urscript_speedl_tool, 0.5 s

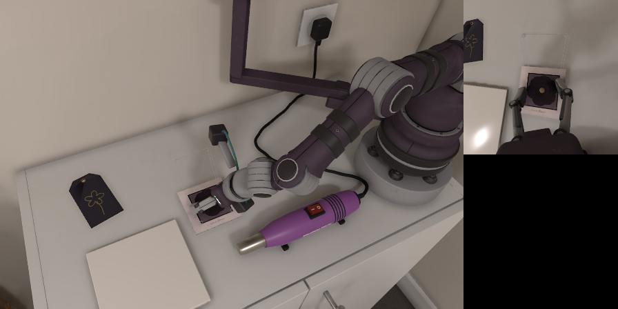R -17 533 355, -38 84 39, 70 -1 71, 53. Camera 555, 3 76 65, 100 -4 0

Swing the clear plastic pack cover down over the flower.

speedl(in_tool([0.015, 0.000, -0.023, 0.03, -0.05, -0.13]), a=5)
rq_move(79)
